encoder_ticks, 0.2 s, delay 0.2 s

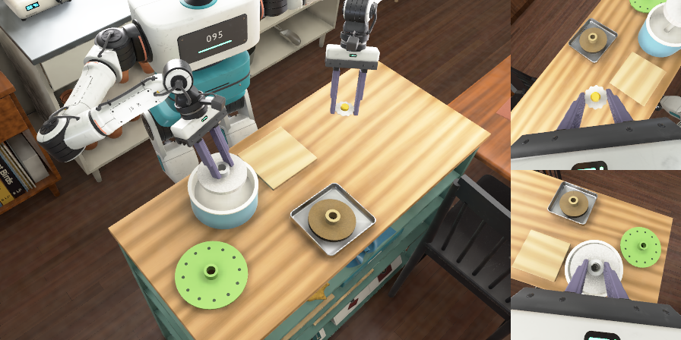R joints 87 46 -63 123 82 -98 52, 449 -145 150, 38 15 -91, 37 -93 0, 37. L joints 104 68 -82 121 98 -82 19, 445 229 156, 34 -25 -91, -59 -81 0, 50. Torso joints 315. Base. Camera 1092 -428 1078, -51 30 -80, 50 86 0
3042,2570,1336,3447,2985,932,2641,37,3235,2820,1120,3429,3160,1117,2268,50,315,0,0,2048

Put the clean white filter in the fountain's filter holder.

2986,2586,1308,3475,2925,972,2647,1,3235,2820,1120,3429,3160,1117,2268,40,315,0,0,2048
